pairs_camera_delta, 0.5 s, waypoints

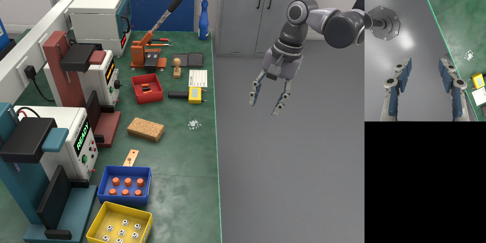R 214 -46 764, -15 77 62, -85 -43 32, 51. Camera 1505, 0 -74 -67

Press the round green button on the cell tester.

position x=-111 y=+46 z=-1 rotation rx=-7.5 ry=+2.5 rz=+17.4 grip=-51
